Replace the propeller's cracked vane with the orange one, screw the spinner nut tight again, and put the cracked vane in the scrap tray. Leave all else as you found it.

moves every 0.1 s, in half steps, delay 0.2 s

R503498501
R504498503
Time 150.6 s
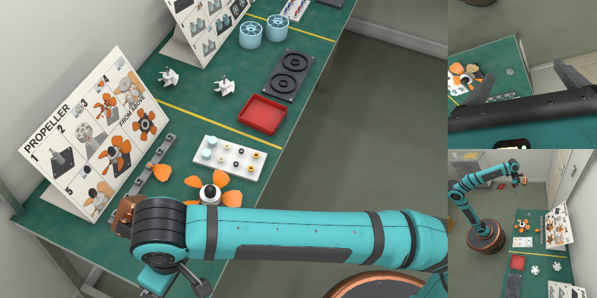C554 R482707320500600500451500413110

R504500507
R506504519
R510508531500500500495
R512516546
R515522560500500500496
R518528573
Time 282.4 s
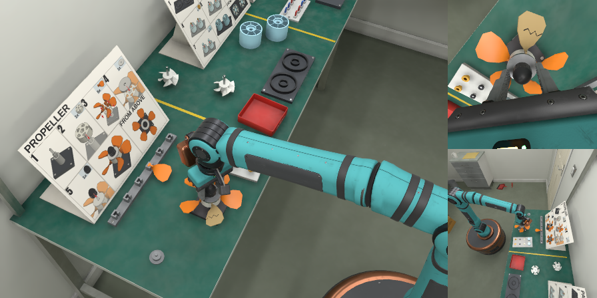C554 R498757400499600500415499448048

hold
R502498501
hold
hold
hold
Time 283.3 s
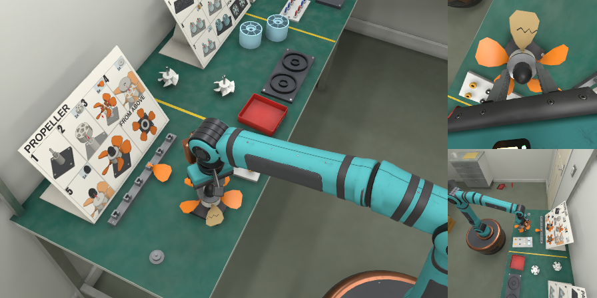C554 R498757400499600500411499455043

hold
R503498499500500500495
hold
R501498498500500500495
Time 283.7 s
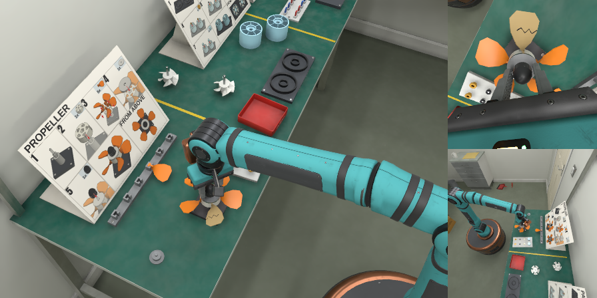C554 R498757400499600500411499455033

hold
hold
hold
R503498499500500500495
hold
hold
hold
hold
R500498500
hold
hold
hold
hold
R503498499
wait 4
R501498498500488500500
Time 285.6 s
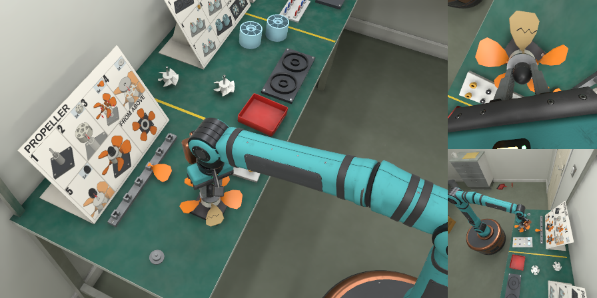C554 R498757400499600500411499454031

R501498498500458500500
R501498498502426501500
R501498498502402501500
R501498498502392501500
R501498499501390501500
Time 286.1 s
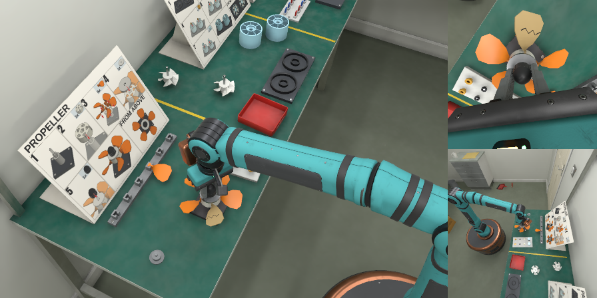C554 R498757400499600500419499441031

R502498499501390502500
R502498499501388502500
R502498499500388500500
R502498500500388500500
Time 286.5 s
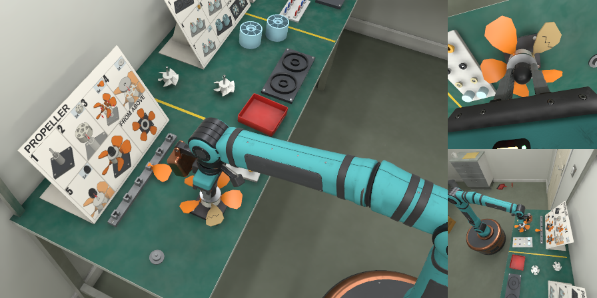C554 R498757400499600500465499406031

R502498500502390500500
R502498500502390500500
R502498499502390500500
R503498499500388500500
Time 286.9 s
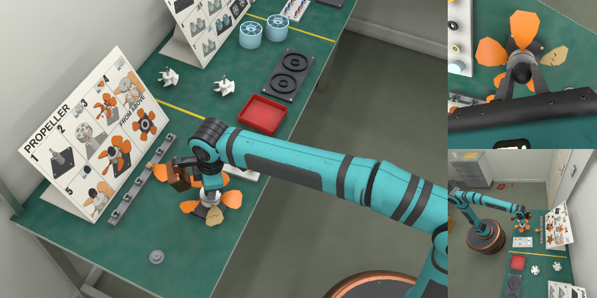C554 R498757400499600499532500405031

R503498499500388500500
R503498500500388500500
R501498499503390500500
R502498499503390501500
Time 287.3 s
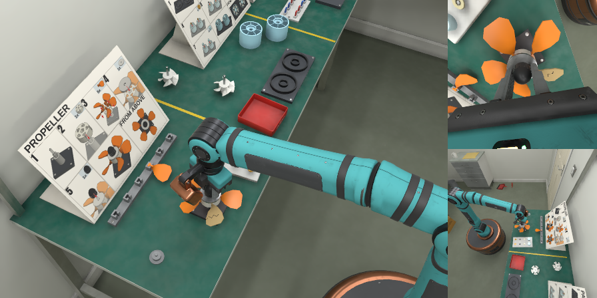C554 R499757400499600499575500434031

R502498499502390499500
R502498499502388499500
R502498500502388500500
R502498500502402500500
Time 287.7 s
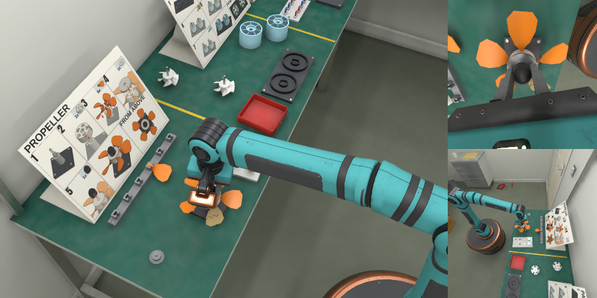C554 R499757400499600500599501487031

R502498500500432500500
hold
hold
hold
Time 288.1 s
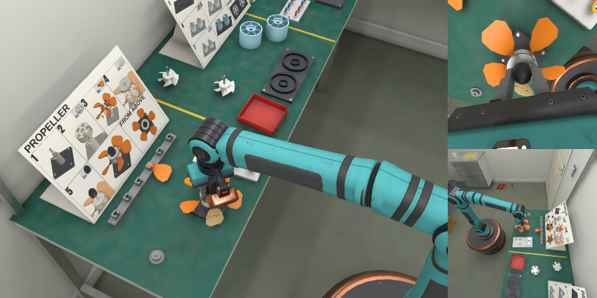C554 R499757400499600500592501540031

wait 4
R503496499
hold
R503494499
hold
R503494499
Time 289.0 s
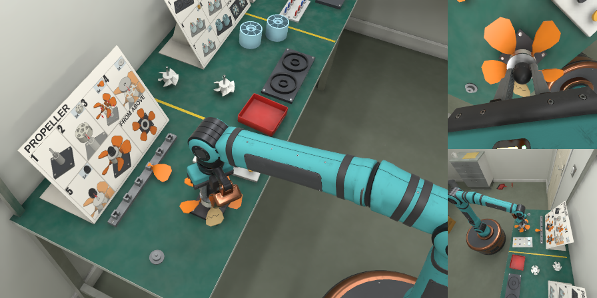C554 R499757400499600500589501545031

hold
R500494500
R500494500
R500494500
hold
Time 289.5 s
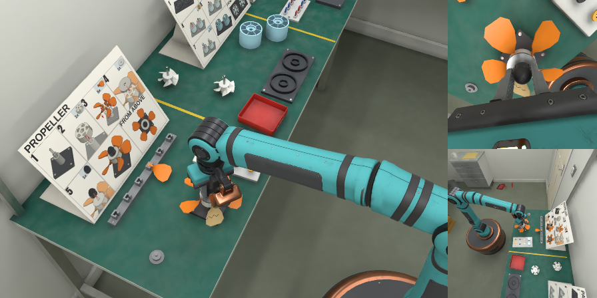C554 R499757400499600500589501545031

R503494499
hold
hold
hold
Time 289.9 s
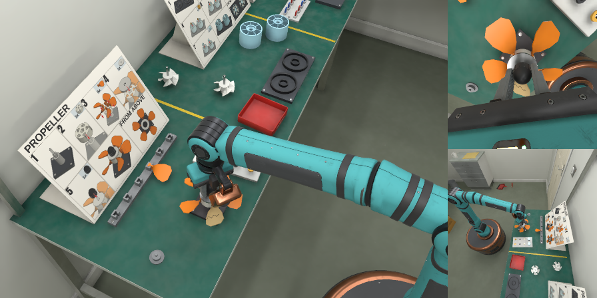C554 R499756400499600500589501545031

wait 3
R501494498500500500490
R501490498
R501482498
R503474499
